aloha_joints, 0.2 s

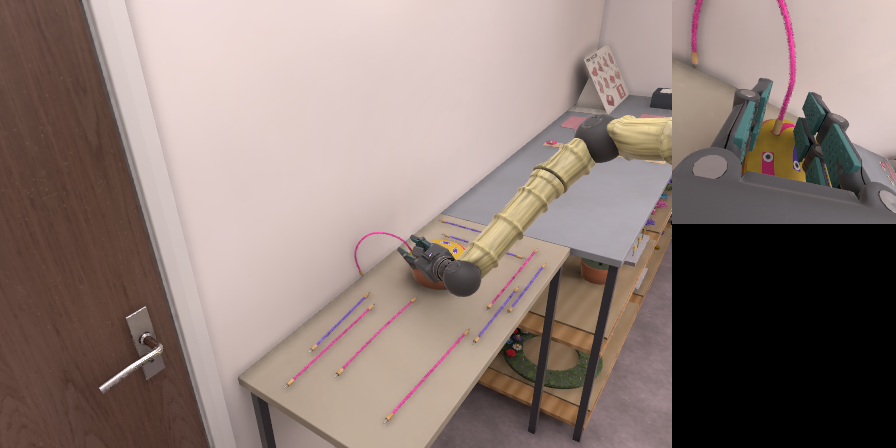R joints 77 29 66 94 -1 94 90, 889 -178 103, 85 -49 -19, -35 -80 49, 36. Torso joints 746. Base. Camera 281 865 847, 56 -67 -48, -79 -61 -8
[1.336, 0.509, 1.151, 1.633, -0.013, 1.638, 1.579, 0.32, 0.746, 0.000, 0.000, 0.000]

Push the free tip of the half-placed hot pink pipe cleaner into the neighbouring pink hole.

[1.347, 0.517, 1.147, 1.690, -0.003, 1.666, 1.560, 0.36, 0.747, 0.000, 0.000, 0.000]
